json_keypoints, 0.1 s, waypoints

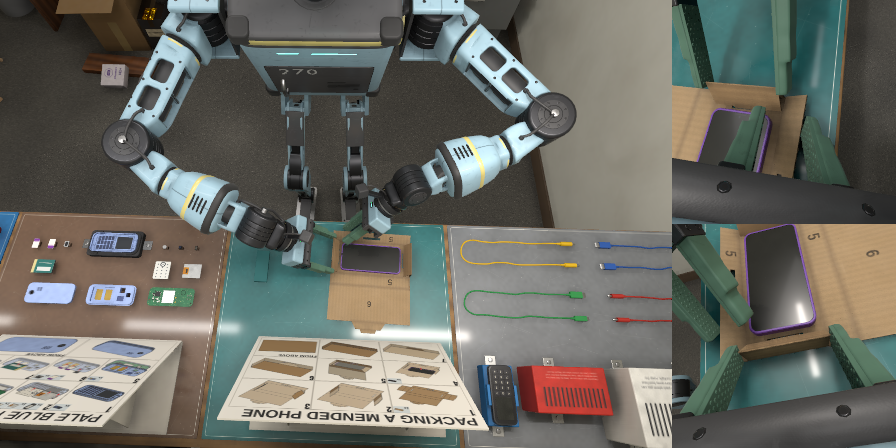R 523 30 30, 4 74 -67, 100 -5 1, 80. L 471 76 30, 28 -66 -70, -92 3 -40, 35. Base. Camera 816 50 932, -38 -1 -93, -1 100 0
{"right": {"points": [518.2, -59.4, 110.6, 473.4, 31.9, 29.7, 573.1, 27.2, 30.7]}, "left": {"points": [437.4, 154.7, 113.9, 446.3, 77.0, 18.8, 496.4, 75.2, 40.8]}, "base": [0.0, 0.0, 0.000]}

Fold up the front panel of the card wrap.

{"right": {"points": [516.7, -58.3, 109.0, 474.6, 32.3, 28.7, 564.7, 29.7, 29.1]}, "left": {"points": [445.8, 155.3, 121.0, 456.8, 77.2, 26.7, 505.6, 75.8, 48.8]}, "base": [0.1, 0.5, 0.000]}
